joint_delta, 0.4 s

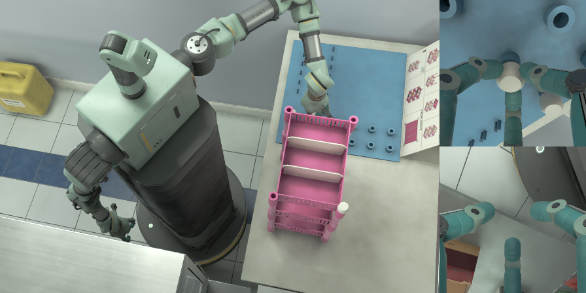R joints -25 11 -9 37 -139 17 117, -71 -290 479, -3 7 -100, 89 46 0, 40, tips 0 -28 147, 24 14 147, -24 14 147. L joints 83 82 -119 115 -127 69 -60, 316 456 915, 0 0 -100, 19 -98 0, 20, tips 0 16 145, 17 -9 145, -17 -9 145. Torso joints 504. Base. Camera 657 -257 2428, -32 25 -92, 75 65 -8

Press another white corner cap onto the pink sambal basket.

R500500500500500500500501t500500500m500500500 L607563594588506732398501t500473482i464520470m536520471 B500500500
